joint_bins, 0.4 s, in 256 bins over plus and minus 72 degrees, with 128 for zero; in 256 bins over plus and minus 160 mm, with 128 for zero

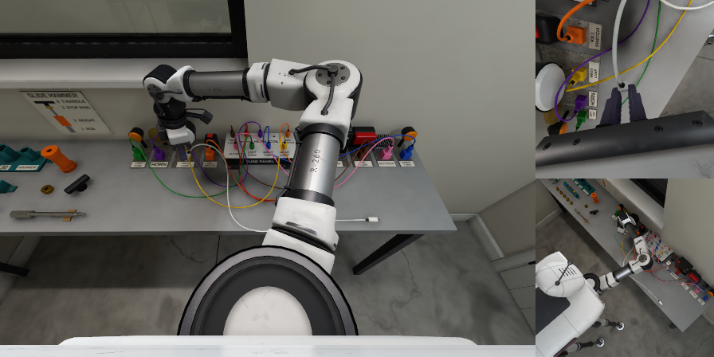R joints 24 102 -97 102 -75 75 -39, 682 257 946, -5 12 -99, -90 -43 -1, 13. Torso joints 665. Base. Head 0 55. Camera 242 0 1445, 57 0 -82, 0 -100 0

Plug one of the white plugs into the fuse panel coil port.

137 136 121 125 116 137 102 0 128 128 128 128 128 128
